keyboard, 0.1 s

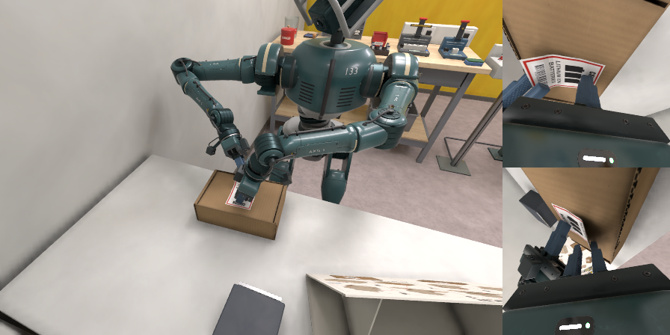R -15 516 541, 39 58 -72, 21 71 68, 18. L -32 534 466, -34 93 9, -28 0 -96, 0. Base. Camera 628, 0 66 75, 100 0 0

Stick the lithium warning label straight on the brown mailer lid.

-
